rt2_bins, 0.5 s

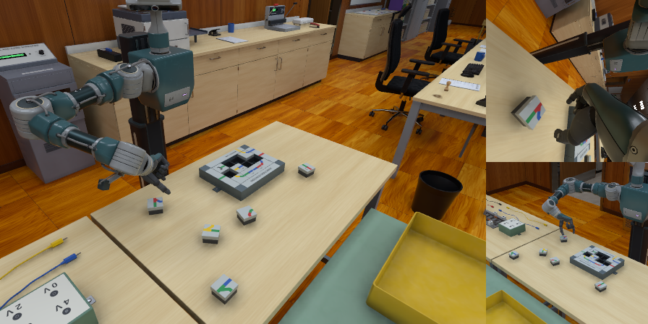R 377 -299 930, 27 47 -84, -86 50 0, 40, tips 15 9 124, 15 84 125, 6 44 74, -10 40 66, -21 39 60. Base. Camera 1042 -793 1515, -50 69 -53, 79 61 4

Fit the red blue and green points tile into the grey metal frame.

0 123 95 121 124 130 103 150 128 128 128 128 128 128 128 128 128 128 128 128 128 128 128 128 128 128
